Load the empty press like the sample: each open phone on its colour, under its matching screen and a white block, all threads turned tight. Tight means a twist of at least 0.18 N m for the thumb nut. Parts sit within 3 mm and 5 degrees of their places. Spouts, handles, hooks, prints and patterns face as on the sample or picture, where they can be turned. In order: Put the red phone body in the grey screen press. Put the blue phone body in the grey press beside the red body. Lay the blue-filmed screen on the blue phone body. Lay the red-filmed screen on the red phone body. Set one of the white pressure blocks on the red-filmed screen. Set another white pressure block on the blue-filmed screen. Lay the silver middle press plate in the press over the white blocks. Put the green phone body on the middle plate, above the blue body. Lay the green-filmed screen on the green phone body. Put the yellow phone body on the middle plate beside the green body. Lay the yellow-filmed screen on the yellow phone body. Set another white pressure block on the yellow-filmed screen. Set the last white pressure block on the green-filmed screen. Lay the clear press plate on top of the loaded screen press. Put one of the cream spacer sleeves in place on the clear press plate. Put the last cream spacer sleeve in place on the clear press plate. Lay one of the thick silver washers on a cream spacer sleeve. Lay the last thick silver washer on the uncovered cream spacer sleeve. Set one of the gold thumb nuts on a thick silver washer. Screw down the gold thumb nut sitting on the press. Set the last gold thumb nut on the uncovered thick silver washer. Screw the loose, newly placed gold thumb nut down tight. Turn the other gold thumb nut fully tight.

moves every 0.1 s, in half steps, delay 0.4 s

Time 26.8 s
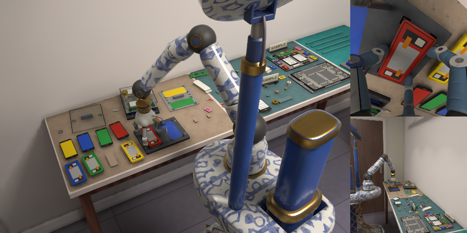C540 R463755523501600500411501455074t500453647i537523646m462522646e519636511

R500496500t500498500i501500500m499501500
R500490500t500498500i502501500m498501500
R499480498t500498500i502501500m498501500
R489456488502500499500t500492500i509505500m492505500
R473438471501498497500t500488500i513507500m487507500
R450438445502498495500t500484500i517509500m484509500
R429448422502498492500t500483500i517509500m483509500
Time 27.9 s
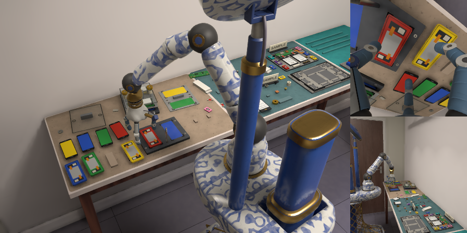C540 R452740511505600502411505454114t500433647i555533647m445532647e516632502

R420502409505496493500t500498500
R427506419503496494500t500499500
R446510441503498496500
R467510463
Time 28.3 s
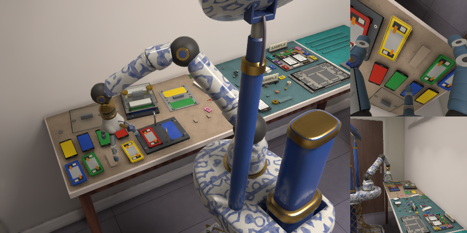C540 R433737490512599506413513453142t500419647i571541647m429541646e500641493

R484504483
R495500496501500502500
hold
hold
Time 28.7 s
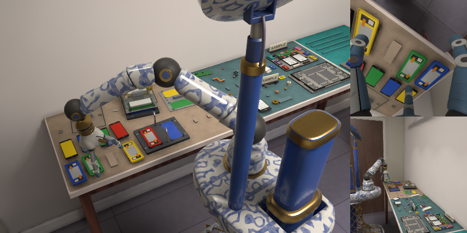C540 R421738477516598508414518451142t500418647i571541647m429541646e488652484

B503502500
B511509500
B521517500
B528522500
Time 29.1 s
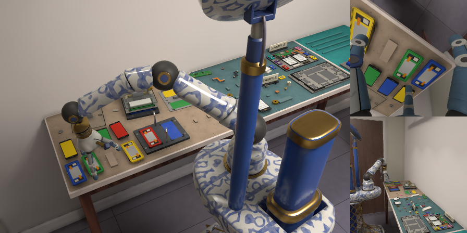C540 R420739476515598509414517452142t500418647i571541647m429541646e487652484

B530523500
B526520500
B518514500
hold
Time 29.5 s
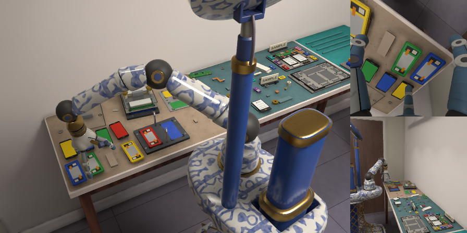C540 R411739479515598509414517452142t500418647i571541647m429541646e478652487

hold
hold
hold
hold
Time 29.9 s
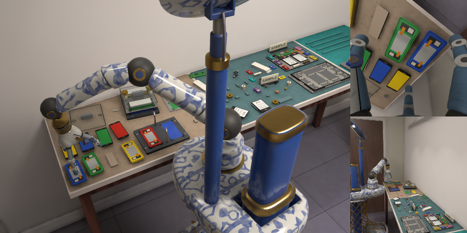C540 R400739483515598508414518452142t500418647i571541647m429541646e468652490

hold
hold
R500502500
R500510500
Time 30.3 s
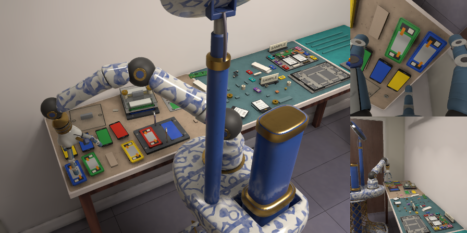C540 R401739483515598509414517452142t500418647i571541647m429541646e468652490

R500524500
R499546498
R499562498500498500500
R500558500
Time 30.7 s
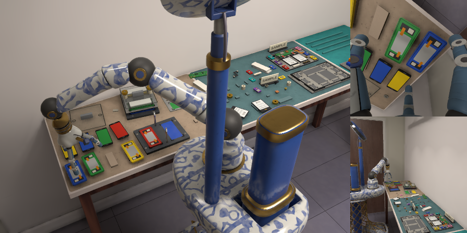C540 R401740483515598509414517452142t500418647i571541647m429541646e468652490

R502544499
R502530499500500500500
R500518500
R498508501
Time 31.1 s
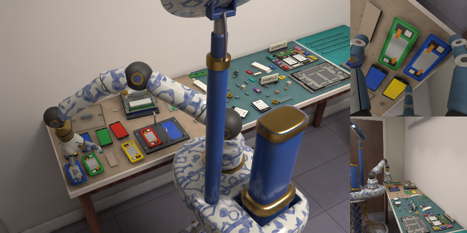C540 R401751482515598509415518451142t500418647i571541647m429541646e465657491

R500502500
hold
hold
Ri498499499m503498500
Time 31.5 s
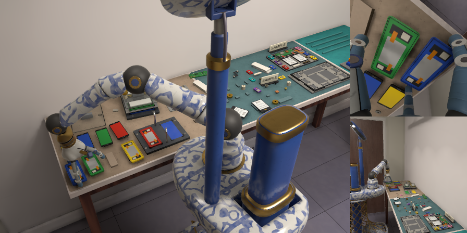C540 R401756482516598509415518451142t500418647i571541647m429541646e464660490

hold
Ri497498500m504498500
Ri496497500m504498500
hold
Ri494497500m504498500
Ri492497501m506497501
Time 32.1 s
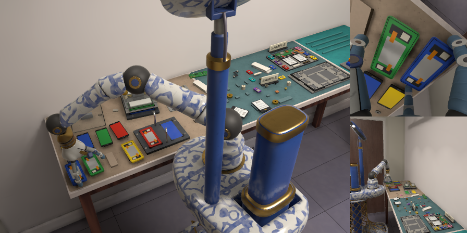C540 R401756482516598509415518451142t500418647i569540646m432539647e464660490

Ri490497501m508497501
Ri489498502m510497501
Ri488499503m512498502
Ri487500504m514499503
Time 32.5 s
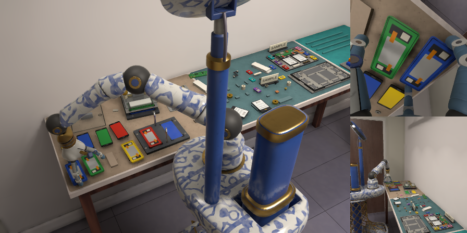C540 R401756482516598509415518451141t500418647i566537646m433537646e464660490

hold
R500498500
R500492500
R500480500
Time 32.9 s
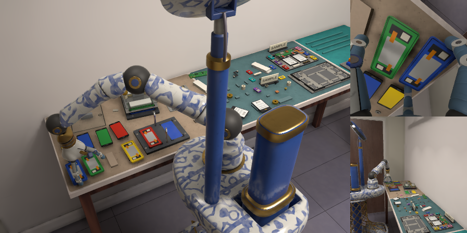C540 R401756482516598509415518451140t500418647i566537646m434536645e464660490

R504458503
R510434506
R529414516
R549404528
